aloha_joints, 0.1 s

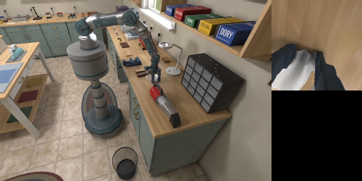R joints 30 71 81 0 27 -119, 563 -315 895, 0 1 -100, -100 1 0, 49. Torso joints 441. Camera 107 -1287 1708, 21 72 -66, 96 -28 0
[0.519, 1.241, 1.416, -0.006, 0.475, -2.074, 0.54, 0.441]

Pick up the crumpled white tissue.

[0.517, 1.236, 1.428, -0.018, 0.458, -2.062, 0.43, 0.441]
